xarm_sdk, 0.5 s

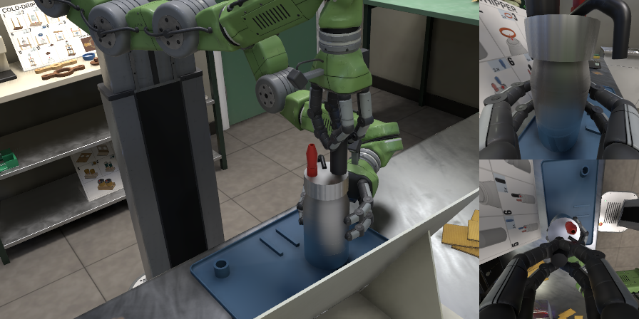R 644 62 248, 0 0 -100, -100 -6 0, 0, tips 19 -5 146, 18 6 146, -18 5 145, -18 -6 145. L 634 44 89, 44 -89 -14, -90 -44 0, 72, tips 19 45 146, 18 -43 146, -18 -44 147, -18 45 147. Base. Camera 1205 -391 638, -78 38 -50, 48 87 -9
right.set_servo_cartesian([643.6, 61.8, 248.0, -179.9, -0.2, -86.5])
right.set_gripper_position(0)
right.move_thumb(18.9, -4.9, 145.5)
right.move_index(18.4, 5.5, 146.3)
right.move_middle(-18.4, 5.4, 145.4)
right.move_ring(-18.4, -5.6, 145.5)
left.set_servo_cartesian([633.7, 43.9, 89.2, 178.2, -82.1, -61.9])
left.set_gripper_position(485)
left.move_thumb(18.6, 45.0, 146.5)
left.move_index(18.4, -43.0, 146.4)
left.move_middle(-18.4, -43.5, 146.8)
left.move_ring(-18.4, 45.5, 146.5)
base.move(0.0, 0.0, 0.0)

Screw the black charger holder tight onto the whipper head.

right.set_servo_cartesian([643.9, 61.8, 248.7, -179.6, 0.1, -153.6])
right.move_thumb(18.8, 10.4, 136.7)
right.move_index(18.4, -20.5, 131.3)
right.move_middle(-18.4, -17.8, 132.3)
right.move_ring(-18.4, 17.5, 132.5)
left.set_servo_cartesian([633.5, 43.8, 89.1, 179.1, -82.2, -62.6])
left.set_gripper_position(387)
left.move_thumb(18.5, 27.2, 144.5)
left.move_index(18.4, -14.0, 140.5)
left.move_middle(-18.4, -15.5, 142.6)
left.move_ring(-18.4, 18.4, 142.8)
base.move(-0.1, 0.1, 0.0)
